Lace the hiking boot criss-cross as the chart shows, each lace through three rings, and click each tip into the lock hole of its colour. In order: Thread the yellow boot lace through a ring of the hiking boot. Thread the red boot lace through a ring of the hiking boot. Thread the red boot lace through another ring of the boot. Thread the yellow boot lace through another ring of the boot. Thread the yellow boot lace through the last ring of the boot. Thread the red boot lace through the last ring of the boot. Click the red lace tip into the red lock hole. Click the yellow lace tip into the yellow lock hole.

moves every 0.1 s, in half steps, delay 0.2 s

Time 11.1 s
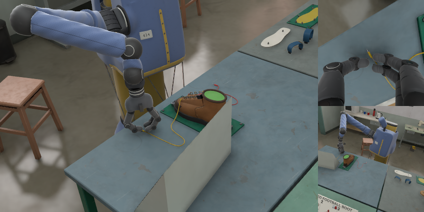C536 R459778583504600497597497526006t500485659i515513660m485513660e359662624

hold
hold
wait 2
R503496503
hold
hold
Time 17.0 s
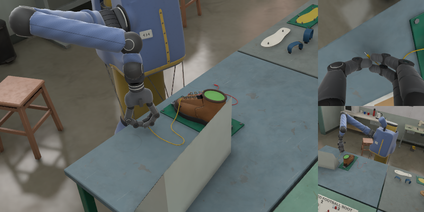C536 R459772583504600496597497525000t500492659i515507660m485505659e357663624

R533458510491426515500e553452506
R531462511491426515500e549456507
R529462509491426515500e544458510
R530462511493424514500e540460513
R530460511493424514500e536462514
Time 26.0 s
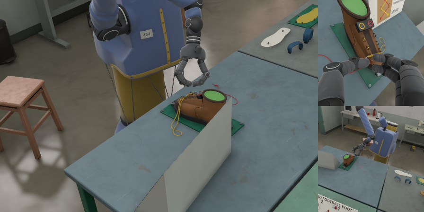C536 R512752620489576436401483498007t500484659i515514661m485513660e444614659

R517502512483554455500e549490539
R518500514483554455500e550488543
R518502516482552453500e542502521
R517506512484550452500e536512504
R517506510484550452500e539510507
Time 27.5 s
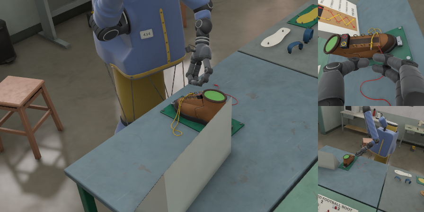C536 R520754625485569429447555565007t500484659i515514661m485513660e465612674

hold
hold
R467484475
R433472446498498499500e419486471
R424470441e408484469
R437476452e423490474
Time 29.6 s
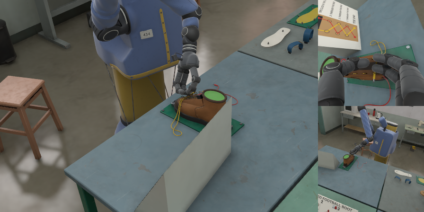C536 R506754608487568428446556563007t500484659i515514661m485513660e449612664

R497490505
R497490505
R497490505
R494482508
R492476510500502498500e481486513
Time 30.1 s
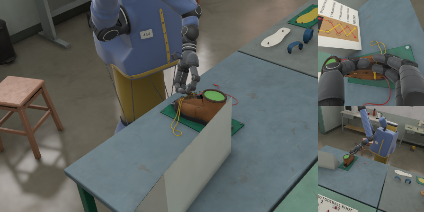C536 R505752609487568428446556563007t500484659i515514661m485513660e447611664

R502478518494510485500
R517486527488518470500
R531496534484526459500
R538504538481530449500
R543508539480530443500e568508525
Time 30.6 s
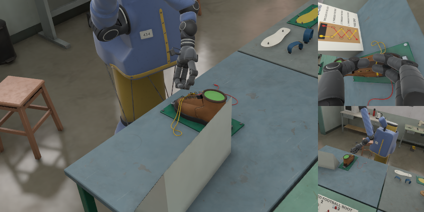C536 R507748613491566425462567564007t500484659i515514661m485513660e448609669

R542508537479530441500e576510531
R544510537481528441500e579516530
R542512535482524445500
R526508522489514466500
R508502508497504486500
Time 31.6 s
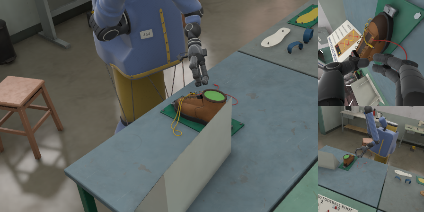C536 R520751624503552415532580550007t500484659i515514661m485513660e470613678

R476524479506498509500
R478524477506498507500
R486516483
R493510489502500501500
R500508490
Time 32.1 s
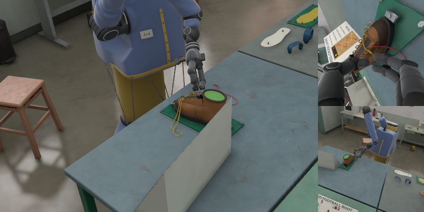C536 R516756619502555417528580553007t500484659i515514661m485513660e467615671

R501506487
R501506487
hold
hold
hold
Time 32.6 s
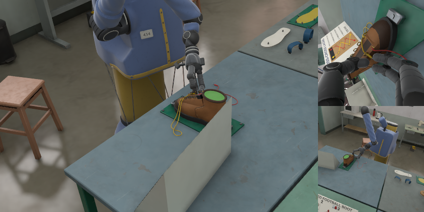C536 R516759616501556417527580554007t500484659i515514661m485513660e467617668

hold
R500498502
R498498500
hold
hold
hold
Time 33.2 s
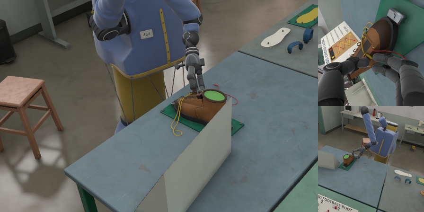C536 R516759615501556417527580554007t500484659i515514661m485513660e466617667

hold
R500500500
R501500498
R501502498
R500502498e506504499
R500496502e499502496
hold
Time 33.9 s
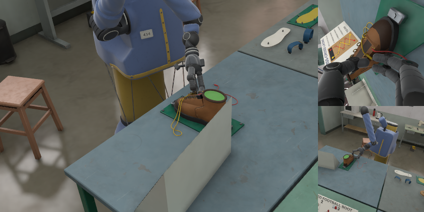C536 R516759615501556417527580554006t500484659i515513659m485513660e467617667

hold
hold
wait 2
R499498502t500503500i500497500m500496500
Rt500505500i500495500m500495500
Rt500505500m500495500
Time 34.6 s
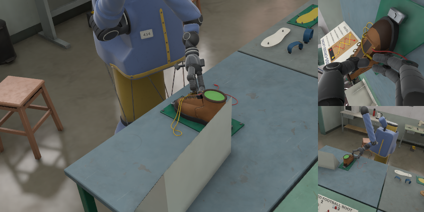C536 R516759615501556417527580554006t500485659i515513660m485513660e466617667

Rt500504500i500495500m500496500
Rt500499500i500499499m500499500
Rt500501499i500496498m500498499
R500498500t500503498i500494497m500497498
R503498503t500505497i500493497m500496497
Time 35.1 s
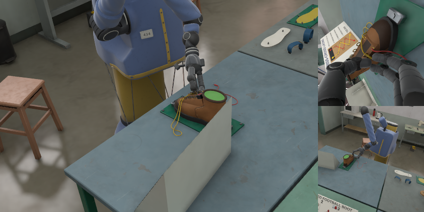C536 R516759615501556417528579554000t500489658i515512661m485508660e466617667

R507498504
R512500507t500502499i500498499m500498499
R513500509t500501500i500499500m500500501
hold
R503498503
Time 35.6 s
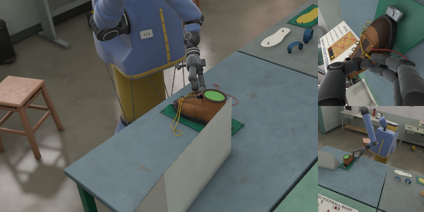C536 R518760616501556417527580554000t500492657i515508659m485506659e468618668

hold
hold
R520494514504500499500
R537494524510502498500
R542494527514502497500i500499500
R542498527516502496500e487500491
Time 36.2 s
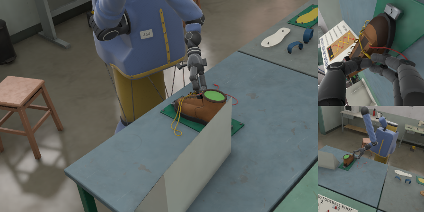C536 R521759618502558418528578556000t500492658i515508659m485506660e468618668

R549500533522504497500e486502487
R560504541528504497500e484508475
R565508546532506496500m500498499e484516467
R567510547534506496500t500502499e489522464
R568510549536506495500e492524461
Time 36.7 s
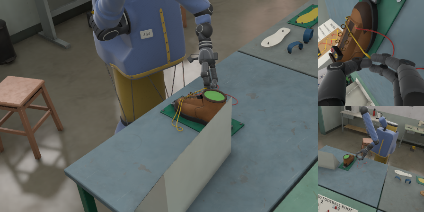C536 R534761627500573431532565569000t500491658i515508660m485506660e465619664

R568508549535506493500
R570510549535506493500i500498500
R567512547534506496500
R567512547534506496500e513540460
R568514549533506494500e515542461
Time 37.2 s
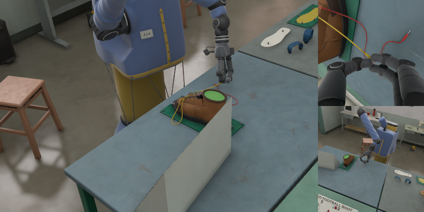C536 R550764639500589455539542582000t500492658i515508660m485505659e465624656

R568518549528506495500e529546468
R568522549522506499500e542546479
R568524551520504499500e548546486
R566524550518504498500e547546489
R565524548518504498500e547546489
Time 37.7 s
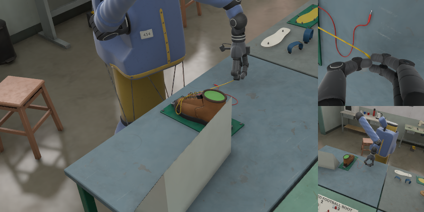C536 R571770655500598482545516588000t500491658i515508660m485505659e476637649

R563522546518504498500
R553520539514502499500
R541516531510502500500
R529512524506502499500
R521512519
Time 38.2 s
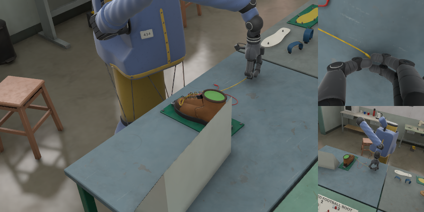C536 R586776666499600497548503588000t500491658i515508660m485505659e488648648

R518512514m500499500
R515510513
R509506510
hold
R500498502i500499499
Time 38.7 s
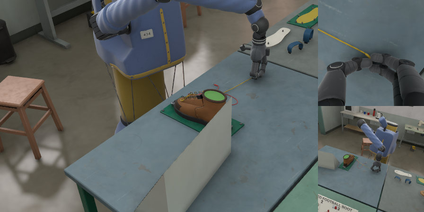C536 R592779670500600499549501587000t500491658i515508660m485505660e492651649

hold
hold
Rt500499500i500501500m500501500
Rt500496500i500504500m500505500
Rt500493501i500506501m500508501
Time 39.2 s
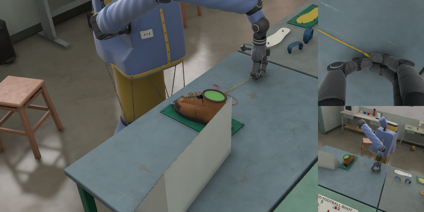C536 R592780671500600499548501587000t500492658i515507660m485505660e492651649

hold
Rm500504500
Ri500502500m500502500
Ri500502500
hold
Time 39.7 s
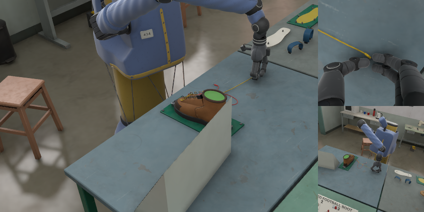C536 R592780671500600499548501587005t500485659i515512660m485513660e492651649

Ri500501500
hold
hold
R499488502e497494503
R499476502e493486506
R496462499500502500500e487482505
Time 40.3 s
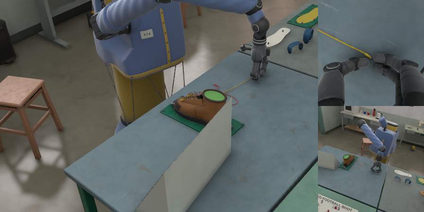C536 R592780671500600499548501587006t500485659i515514660m485513660e492650649

R491452498500506500500e482480502
R484434496500510500500e472470503
R478416495500512500500e462460505
R474398494500514500500e455452511
R471390493500518500500e452450516
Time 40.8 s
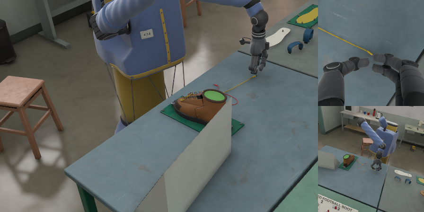C536 R590769670500600499552501585006t500485659i515514660m485513660e487644650

R471384493500518500500e453448520
R471386493500518500500e456450523
R471384491500518500500e457450527
R465390490500522500500
R444410483500534500500e440462509
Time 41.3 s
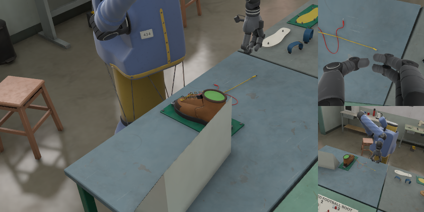C536 R581736667502600499566500575006t500485659i515514660m485513660e470627656

R422438476500550500500e421460507
R408476471500558498500e413478482
R408514471500558498500e418508452
R428562475500544500500e447534435
R453596485500528500500e477550433
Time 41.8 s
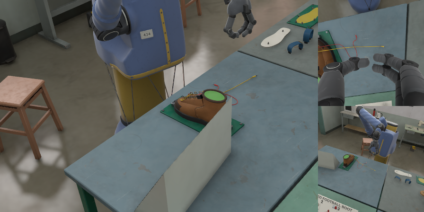C536 R562720660503600497591498542006t500485659i515514660m485514660e447620651

R469608491500520500500e493556438
R469608493500518500500e496558441
R467610492500518500500e496560443
R469610491500520498500e499562445
R471610491500520498500e501564446
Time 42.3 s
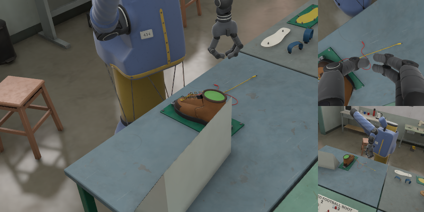C536 R550747656503600497598498518006t500485659i515514660m485514660e444635635

R471602493500516498500e503560452
R483564498500510498500
hold
hold
hold
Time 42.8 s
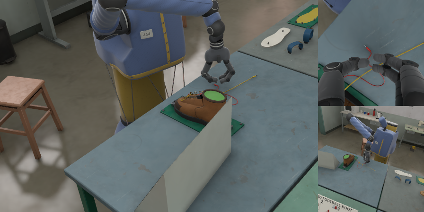C536 R544772653504600496600496504007t500485659i515514660m485514660e444646626

R499510504499486502500
R498524509499472502500
R499528511500468502500
R499526511500472500500
R500524508500484500500
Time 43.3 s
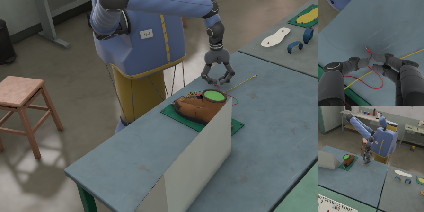C536 R543775654503600496599497517007t500485659i515514660m485514660e446647625

R499520504e507510496
R500512502
hold
R500500502
Ri500500501
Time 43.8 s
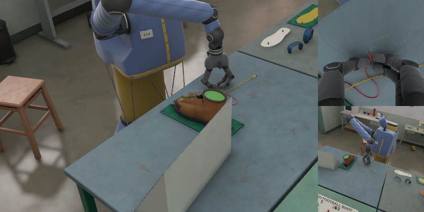C536 R543780655503600497596498527006t500485658i515514660m485514660e447649625

Rt500504501i500496501m500496500
Rm500495500
Rt500505500i500495500m500495500
R500500502t500504500i500495500m500496500
Rt500500499i500499499m500499499
R500498502t500502498i500498499m500498498
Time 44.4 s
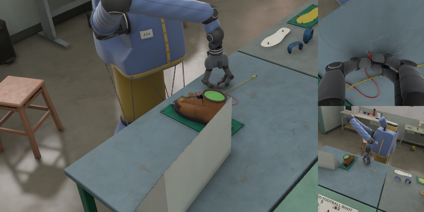C536 R543780655503600497596498527000t500489659i515510660m485509660e447649624

Rt500502498i500498499m500497498
hold
R501498504m500499500
R501500504t500501500
R500500502
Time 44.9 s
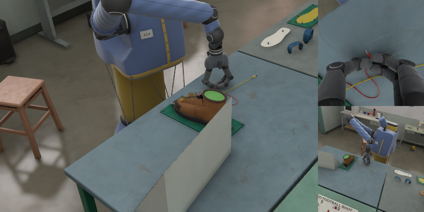C536 R543780655503600497596498527000t500491657i515508659m485506658e447649624

Rt500500501i500500501
hold
hold
R500494502t500501500
R500488502
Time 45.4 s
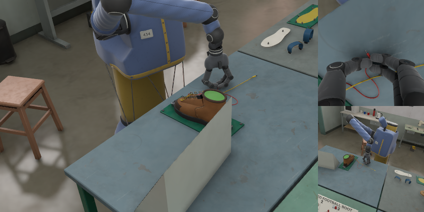C536 R543780655504600497596497527000t500491658i515508659m485506659e447649624

R500482502i500499499m500499500
R500476502
R500466502
R500460502
R500472502
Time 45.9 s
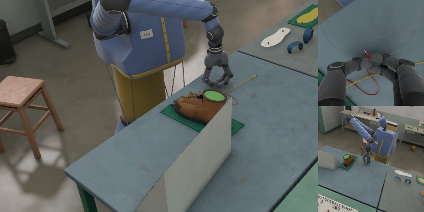C536 R543777655504600497596497527000t500492658i515508659m485506659e446648625

R501488504
hold
hold
R501518496500510502500e506512492
R500536492502520501500e511524485
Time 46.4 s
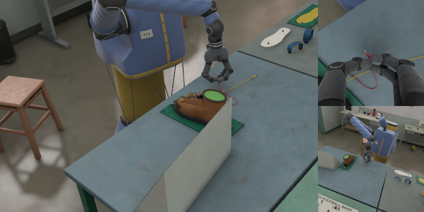C536 R543771655504600497596497527000t500492658i515508659m485506659e444645626

R501534494502516500500
R500518498500508500500
R499512502
R500510502
hold
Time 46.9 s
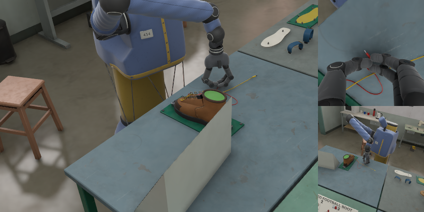C536 R543778654502600498599498516000t500492658i515508659m485506659e446649624

R500500502
hold
hold
Ri500500501
Rt500499500i500501500m500502500
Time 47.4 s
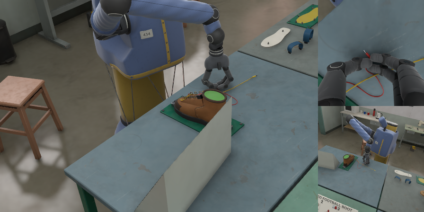C536 R543780654502600497599498516000t500492658i515507659m485506659e447650624

Rt500496501i500504501m500505501
Rt500494501i500506501m500507501
Rm500506501
Rt500497500i500503500
hold
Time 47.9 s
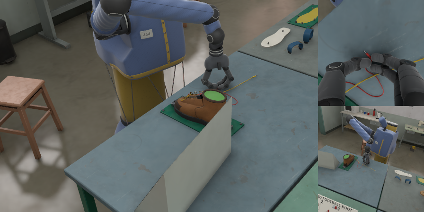C536 R543780654502600497599498516002t500487659i515512660m485511660e447650624

Rt500499500
hold
hold
hold
R500486502
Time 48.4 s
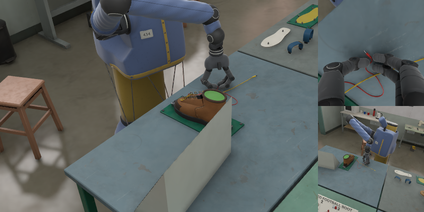C536 R543780654502600497599498516006t500485659i515513660m485514660e447650624

R500472502
R500458502
R501448504e485474516
R502426501500498500500e479462524
R502404501e472454529
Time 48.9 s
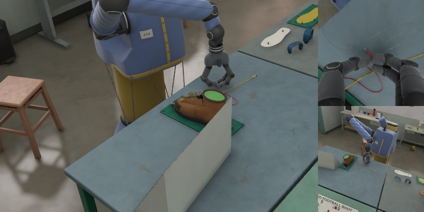C536 R543773654503600497599498516006t500485659i515513660m485514660e444646626

R500388502500498500500e469448534
R500378502e471444540
R502374501500498502500e474444546
R502374501e479446548
R504376501498496500500e482446552
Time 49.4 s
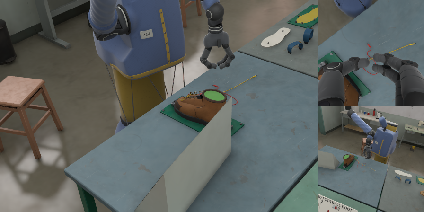C536 R543745653503600497598497518006t500485659i515513660m485514660e435630636

R504392499498494500500e487454547
R505470497498492500500e501490512
R507558496498492500500e514528472
R505610495500494500500e523550451
R503622497500496500500e522556447
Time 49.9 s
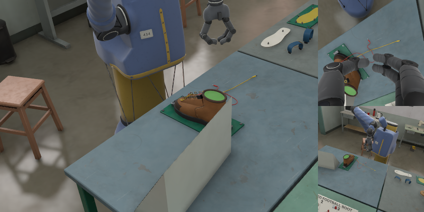C536 R544725653504600496597497523006t500485659i515513660m485514660e433624642

R500622500e526560448
R500622502500498498500e529562450
R500622502500498498500e529564452
R500614502500498498500e531564457
R500570502
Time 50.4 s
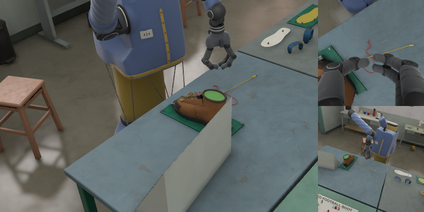C536 R544758651503600497597497526006t500485659i515513660m485514660e441640630

R501522504
hold
hold
R496516509498492500500
R492532516498486500500
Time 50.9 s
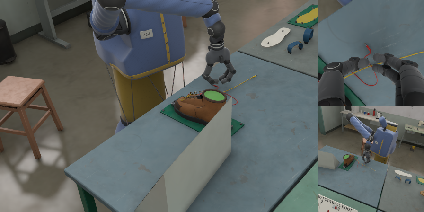C536 R544771652504600497596497527006t500485659i515513660m485514660e443645626

R492532516500488500500
R495524512500494500500
R498520507500496500500
R501516504
R502508501
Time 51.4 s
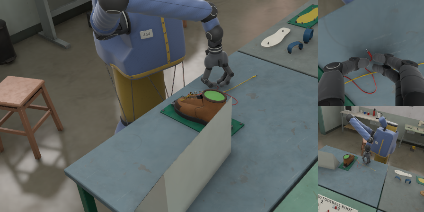C536 R543778654504600496594497535006t500485659i515513660m485514660e445648624

R500502502
R500500502
Re500498502
hold
hold
